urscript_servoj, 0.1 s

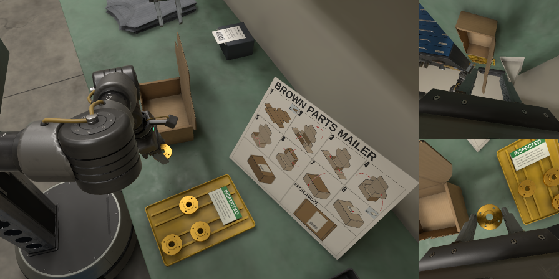R joints 100 23 -115 119 -68 -19 4, 504 -165 126, 30 1 -95, 0 -100 -1, 55. L joints 91 46 -93 77 -55 43 45, 606 234 246, 0 -79 -62, 100 -1 0, 50. Torso joints 817. Base. Camera 520 -661 899, 13 54 -83, 97 -23 0
servoj([1.7527, 0.3977, -2.0107, 2.0699, -1.1789, -0.3291, 0.0625]) # right
rq_move(128) # right
servoj([1.5900, 0.8045, -1.6198, 1.3471, -0.9525, 0.7589, 0.7833]) # left
rq_move(139) # left
set_torso([0.817])
set_base([0.000, 0.000, 0.0000])

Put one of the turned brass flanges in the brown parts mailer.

servoj([1.7495, 0.2382, -1.9899, 1.9640, -1.1738, -0.3167, 0.1291]) # right
rq_move(151) # right
servoj([1.5963, 0.8061, -1.6174, 1.3506, -0.9572, 0.7596, 0.7876]) # left
set_torso([0.813])
set_base([0.000, 0.000, 0.0001])
